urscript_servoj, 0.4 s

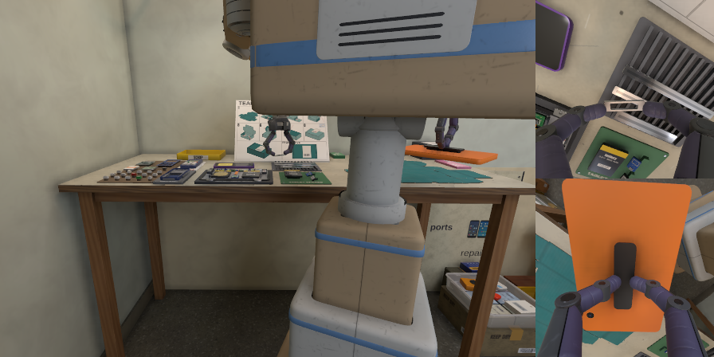R joints 111 19 -116 117 -64 9 36, 333 -165 939, 0 0 -100, -87 50 0, 10, tips 0 -13 144, 0 14 145. L joints 94 37 -119 75 -64 9 -87, 445 362 849, -1 0 -100, 80 -60 -1, 41, tips 0 28 131, 0 -29 132. Torso joints 524. Base. Camera -551 -9 1029, 89 38 -25, 39 -92 1
servoj([1.9451, 0.3247, -2.0246, 2.0418, -1.1239, 0.1489, 0.6283]) # right
rq_move(235) # right
set_thumb([0.000, -0.013, 0.144]) # right
set_index([0.000, 0.014, 0.145]) # right
servoj([1.6418, 0.6424, -2.0789, 1.3116, -1.1222, 0.1639, -1.5144]) # left
rq_move(173) # left
set_thumb([0.000, 0.028, 0.131]) # left
set_index([0.000, -0.029, 0.132]) # left
set_torso([0.524])
set_base([0.000, 0.000, 0.0000])

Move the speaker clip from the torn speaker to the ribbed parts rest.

rq_move(255) # right
set_thumb([0.000, 0.023, 0.119]) # right
set_index([0.000, -0.035, 0.103]) # right
servoj([1.6123, 0.4426, -2.2106, 0.9409, -1.0548, 0.3751, -1.9286]) # left
rq_move(203) # left
set_thumb([0.000, 0.017, 0.126]) # left
set_index([0.000, -0.012, 0.124]) # left
set_base([0.000, 0.000, -0.0004])
